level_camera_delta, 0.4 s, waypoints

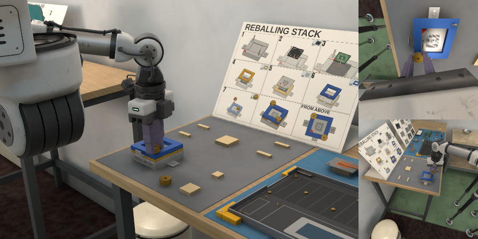R -77 417 969, 0 100 0, 55 0 83, 24. Base. Camera 471, -2 34 94, 100 5 0

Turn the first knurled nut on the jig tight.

R500499500500611500476 B500500500
